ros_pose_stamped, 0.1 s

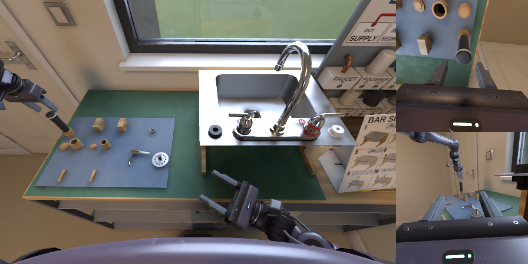R 290 -32 184, 46 87 19, 88 -47 0, 66. L 592 585 178, 21 0 -98, 0 100 0, 54. Base. Head 0 53. Camera 128 1 646, 60 0 -80, 0 -100 0
right_pose: {position: {x: 0.2895, y: -0.0323, z: 0.1842}, orientation: {x: -0.545, y: -0.327, z: -0.663, w: 0.396}}
right_gripper: {position: 0.0659}
left_pose: {position: {x: 0.5916, y: 0.5852, z: 0.1781}, orientation: {x: 0.001, y: 0.994, z: -0.001, w: 0.105}}
left_gripper: {position: 0.0537}
base: {forward: 0.0000, left: 0.0000, turn_left: 0.000}
head: {pan: 0.001, tilt: 0.925}

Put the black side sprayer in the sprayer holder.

right_pose: {position: {x: 0.2897, y: -0.0324, z: 0.1841}, orientation: {x: -0.544, y: -0.327, z: -0.663, w: 0.396}}
left_pose: {position: {x: 0.5940, y: 0.5867, z: 0.1620}, orientation: {x: 0.001, y: 0.994, z: 0.002, w: 0.107}}
base: {forward: 0.0000, left: -0.0001, turn_left: 0.000}
